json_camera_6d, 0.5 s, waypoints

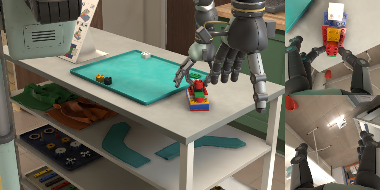R 192 -12 910, 1 91 40, -29 -38 88, 126, tips 0 -75 145, 23 74 147, 0 74 147, -23 74 147. L 196 -45 1619, -5 91 41, 100 4 5, 29, tips 0 23 144, 23 -78 145, 0 -23 147, -23 -78 145. Base. Camera 702, -1 -92 -40
{"right": {"position": [0.192, -0.012, 0.910], "rotation": [-0.957, 0.124, -0.264, -0.292, -0.384, 0.876], "gripper": 0.126, "thumb": [0.000, -0.075, 0.145], "index": [0.023, 0.074, 0.147], "middle": [0.000, 0.074, 0.147], "ring": [-0.023, 0.074, 0.147]}, "left": {"position": [0.196, -0.045, 1.619], "rotation": [-0.030, -0.411, 0.911, 0.998, 0.036, 0.049], "gripper": 0.029, "thumb": [0.000, 0.023, 0.144], "index": [0.023, -0.078, 0.145], "middle": [0.000, -0.023, 0.147], "ring": [-0.023, -0.078, 0.145]}, "base": [0.000, 0.000, 0.000]}

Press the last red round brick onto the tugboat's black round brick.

{"right": {"position": [0.192, -0.012, 0.910], "rotation": [-0.957, 0.125, -0.263, -0.292, -0.383, 0.876], "gripper": 0.126, "thumb": [0.000, -0.075, 0.145], "index": [0.023, 0.074, 0.147], "middle": [0.000, 0.074, 0.147], "ring": [-0.023, 0.074, 0.147]}, "left": {"position": [0.196, -0.044, 1.620], "rotation": [-0.031, -0.403, 0.915, 0.999, 0.029, 0.046], "gripper": 0.043, "thumb": [0.000, 0.032, 0.145], "index": [0.023, -0.097, 0.133], "middle": [0.000, -0.030, 0.147], "ring": [-0.023, -0.093, 0.136]}, "base": [0.000, 0.000, 0.000]}
